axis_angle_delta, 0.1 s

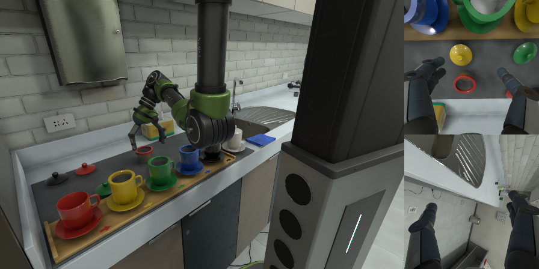R 426 -456 253, 70 -48 -52, 43 -30 85, 126, tips 0 -75 146, 12 74 147, -12 74 147. L 401 341 143, -1 0 -100, -25 97 0, 96, tips 0 57 145, 12 -56 147, -12 -56 147. Base. Camera -343 418 482, 85 -35 -39, -39 -92 -1

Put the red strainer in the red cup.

right position: 0.0 0.0 0.0; index: 0.0 0.0 0.0; middle: 0.0 0.0 0.0
left position: 7.0 0.8 -2.1; rotation: 0.08 -0.28 0.96 1.6; gripper: 9.7; thumb: 0.0 0.0 0.0; index: 0.0 0.0 0.0; middle: 0.0 0.0 0.0
base: 0.0 0.0 0.0
